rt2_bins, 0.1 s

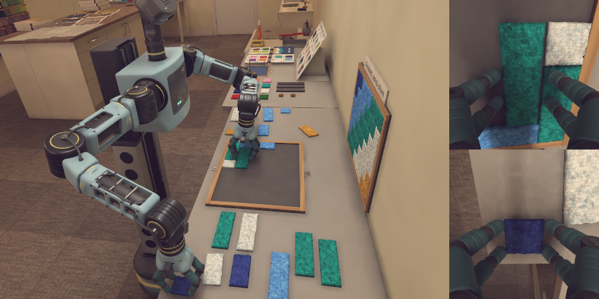R 272 -608 21, 0 0 -100, 100 0 0, 43, tips 19 -29 131, 19 30 131, -19 30 131, -19 -30 131. L 348 -24 26, -11 0 -99, -99 0 11, 51, tips 19 34 131, 19 -34 131, -19 -34 131, -19 34 131. Base. Camera 515 -1058 711, -19 82 -53, 98 18 -7

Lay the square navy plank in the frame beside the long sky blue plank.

0 131 137 135 128 128 128 190 128 128 128 128 128 128 128 128 128 128 128 128 128 128 129 128 128 128 137 128 128 128 128 128 128 128 128 128 128 128 128 128 128 128
